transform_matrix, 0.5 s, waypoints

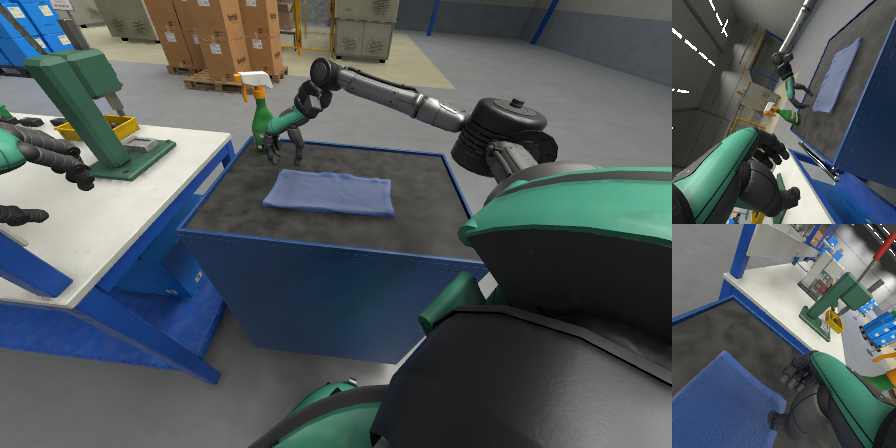R 582 -300 68, 1 0 -100, 69 73 1, 41, tips 15 19 125, 21 75 125, 4 75 125, -12 74 122, -27 76 110. L 477 67 192, 50 -12 -86, -31 90 -31, 41, tips 15 -19 124, 21 -74 125, 4 -75 125, -13 -75 122, -28 -77 109. Camera 98 -53 385, 51 -47 -72, -63 -77 5
right matrix: -0.728 0.685 0.008 0.582 0.685 0.728 0.004 -0.300 -0.003 0.009 -1.000 0.068; gripper: 0.041; thumb: 0.015 0.019 0.125; index: 0.021 0.075 0.125; middle: 0.004 0.075 0.125; ring: -0.012 0.074 0.122; little: -0.027 0.076 0.110
left matrix: -0.806 -0.312 0.503 0.477 -0.422 0.899 -0.118 0.067 -0.416 -0.307 -0.856 0.192; gripper: 0.041; thumb: 0.015 -0.019 0.124; index: 0.021 -0.074 0.125; middle: 0.004 -0.075 0.125; ring: -0.013 -0.075 0.122; little: -0.028 -0.077 0.109

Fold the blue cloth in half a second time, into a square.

right matrix: -0.730 0.683 0.003 0.559 0.683 0.730 -0.005 -0.280 -0.005 -0.001 -1.000 0.022; thumb: 0.015 0.018 0.124
left thumb: 0.015 -0.018 0.124; ring: -0.013 -0.074 0.122; little: -0.027 -0.077 0.109
